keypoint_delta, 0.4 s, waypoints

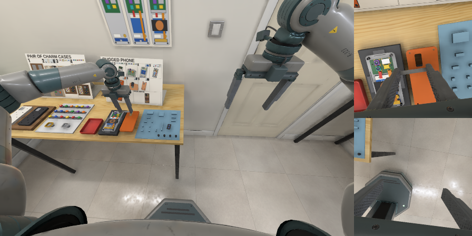R 255 292 320, 0 100 0, 100 0 -5, 128. L -311 506 507, 0 100 0, 100 0 -5, 57. Base. Camera 1380, 0 75 66, 100 0 0

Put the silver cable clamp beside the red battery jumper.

R500500500 L422521499496499500505499500 B500500500
